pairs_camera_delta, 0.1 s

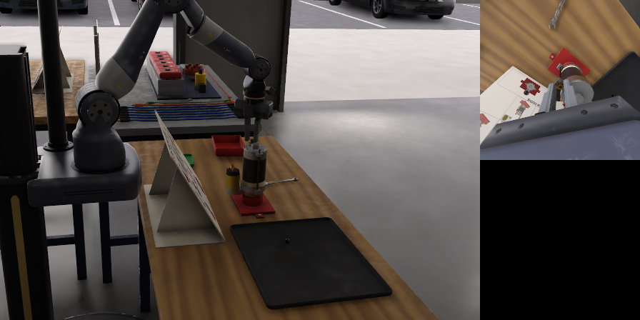R 37 -70 1751, -6 93 36, 93 18 -32, 17. Base. Camera 783, 4 -93 -36

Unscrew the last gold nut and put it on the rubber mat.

position x=+0 y=+0 z=+0 rotation rx=+0.0 ry=+0.0 rz=+0.0 grip=-17 | base forward=+0 left=+0 turn_left=+0.0
